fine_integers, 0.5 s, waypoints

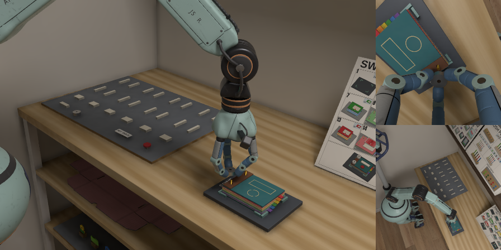R 383 -386 72, 0 -1 -100, -41 91 -1, 19, tips 0 -16 147, 15 9 146, -16 9 146. Base. Camera -264 -878 580, 64 62 -44, 70 -71 2
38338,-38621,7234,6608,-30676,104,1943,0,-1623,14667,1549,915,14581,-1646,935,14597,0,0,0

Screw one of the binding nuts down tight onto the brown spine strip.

37726,-39449,7029,6608,-30675,106,498,0,-1021,14342,717,398,14142,-904,548,14245,2,-1,0
